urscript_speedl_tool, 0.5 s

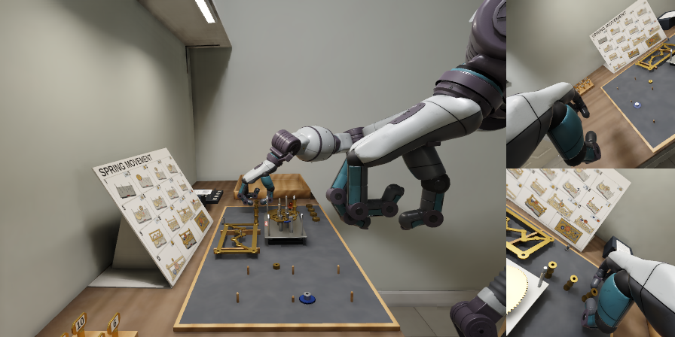R 3 318 1099, 0 100 0, -100 0 1, 12, tips 24 34 134, 26 78 135, 9 54 93. L 165 146 375, 0 100 0, 99 -1 -11, 19, tips 24 -31 133, 25 -85 135, 9 -55 93. Base. Camera 357, 0 16 99, 100 3 0

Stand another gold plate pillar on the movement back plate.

speedl(in_tool([0.000, 0.000, 0.003, 0.00, 0.00, 0.00]), a=5) # right
rq_move(252) # right
set_thumb([0.001, 0.009, 0.000]) # right
set_index([0.001, -0.015, 0.000]) # right
set_middle([0.000, 0.000, 0.000]) # right
speedl(in_tool([0.000, 0.000, 0.000, 0.00, 0.00, 0.00]), a=5) # left
rq_move(215) # left
set_thumb([0.000, 0.000, 0.000]) # left
set_index([0.000, 0.000, 0.000]) # left
set_middle([0.000, 0.000, 0.000]) # left
set_base([0.000, 0.000, 0.000])
